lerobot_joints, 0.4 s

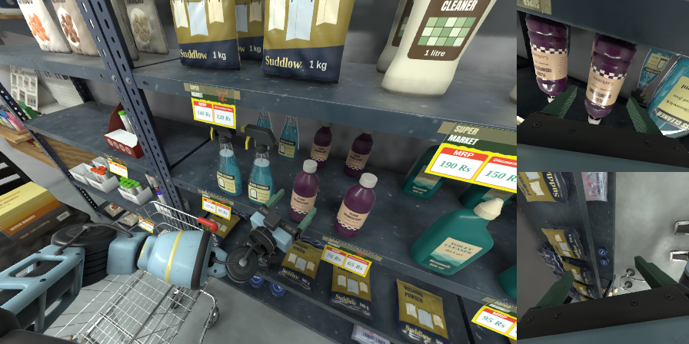R joints -18 22 7 115 -145 46 -91, 272 -332 649, 49 20 -85, -87 9 -48, 110. L joints 78 28 -94 107 -53 -54 -71, 541 -23 978, 83 -53 16, 54 84 -1, 91. Torso joints 447. Base. Head 10 39. Camera 175 15 1372, 77 14 -63, 17 -98 0
{"right_j1.pos": -17.6, "right_j2.pos": 22.0, "right_j3.pos": 6.6, "right_j4.pos": 114.8, "right_j5.pos": -144.5, "right_j6.pos": 46.1, "right_j7.pos": -91.0, "right_grip.pos": 100, "left_j1.pos": 78.3, "left_j2.pos": 28.0, "left_j3.pos": -94.1, "left_j4.pos": 107.0, "left_j5.pos": -53.5, "left_j6.pos": -53.8, "left_j7.pos": -70.6, "left_grip.pos": 82, "t1.pos": 446.9, "forward.pos": 0.0, "left.pos": 0.0, "turn_left.pos": 0.0, "pan.pos": 10.1, "tilt.pos": 39.0}

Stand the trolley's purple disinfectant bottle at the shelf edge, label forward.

{"right_j1.pos": -17.6, "right_j2.pos": 22.0, "right_j3.pos": 6.7, "right_j4.pos": 114.9, "right_j5.pos": -144.6, "right_j6.pos": 46.1, "right_j7.pos": -91.0, "right_grip.pos": 100, "left_j1.pos": 75.9, "left_j2.pos": 35.6, "left_j3.pos": -97.4, "left_j4.pos": 121.9, "left_j5.pos": -55.4, "left_j6.pos": -60.6, "left_j7.pos": -76.0, "left_grip.pos": 100, "t1.pos": 446.5, "forward.pos": 0.2, "left.pos": 0.0, "turn_left.pos": 0.0, "pan.pos": 10.1, "tilt.pos": 39.0}
